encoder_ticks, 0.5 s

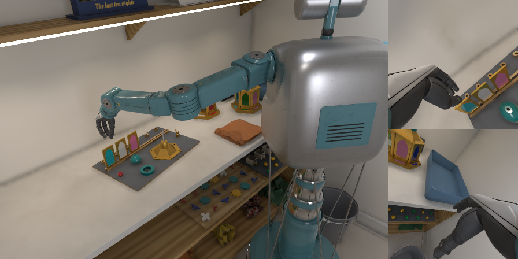R joints 10 25 -5 139 19 -102 23, 399 -253 142, 0 0 -100, 100 0 0, 96, tips 15 -12 123, 21 106 124, 4 106 125. L joints 108 126 -103 70 90 -46 -9, 128 818 167, 3 2 -100, -66 -75 -4, 11, tips 15 -34 124, 21 -60 125, 4 -60 125. Torso joints 346. Base. Camera -878 512 733, 87 -4 -50, -8 -100 -6
2166,2337,1989,3632,2261,887,2307,96,15,-12,123,21,106,124,4,106,125,3282,3479,877,2840,3072,1521,1943,11,15,-34,124,21,-60,125,4,-60,125,346,0,0,2048

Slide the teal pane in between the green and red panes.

2165,2337,1988,3631,2260,887,2307,96,15,-12,123,21,106,124,4,106,125,3336,3458,820,2747,3107,1540,1860,11,15,-34,125,21,-59,125,4,-60,125,346,0,0,2048
